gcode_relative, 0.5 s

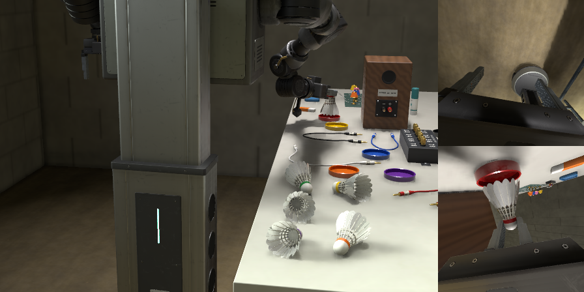R 758 -303 916, 81 -56 -20, 57 82 1, 25. L 485 407 985, 0 0 -100, 0 -100 0, 110. Base. Camera -1377 -421 1284, 94 22 -26, 23 -97 0

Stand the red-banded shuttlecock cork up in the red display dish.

T1 G91 G1 X-0.2 Y-0.2 Z-2.7 A0.0 B0.0 C0.0 S22.8
